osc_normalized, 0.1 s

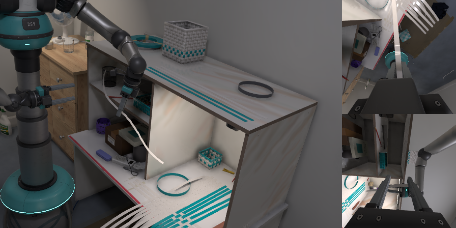R 257 78 983, 4 100 0, 1 0 100, 48. L 396 225 915, -22 -17 -96, 62 -79 -1, 16. Camera 1448 -496 1569, -64 62 -45, 65 75 11

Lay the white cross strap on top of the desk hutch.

[0.002, -0.114, -0.017, 0.000, 0.000, 0.000, -0.36, 0.012, 0.010, 0.063, 0.009, -0.043, -0.028, 0.64]
